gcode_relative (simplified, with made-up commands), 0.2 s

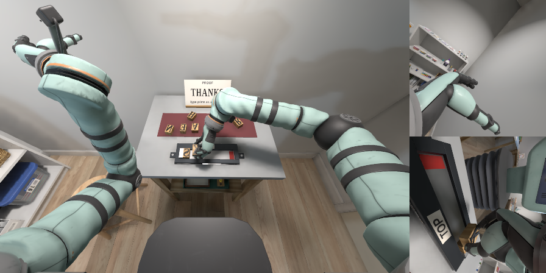R 413 32 53, 13 59 -79, -99 2 -15, 22, tips 12 16 104, 13 63 105, 6 38 53. L 512 335 369, 98 21 -3, 21 -98 0, 81, tips 13 10 103, 18 -89 104, 3 -89 105. Base. Head 0 45. Camera 171 1 499, 56 0 -83, 0 -100 0

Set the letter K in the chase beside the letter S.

T1 G91 G1 X-1.2 Y-0.2 Z-2.1 A0.0 B0.1 C0.2 S6.4
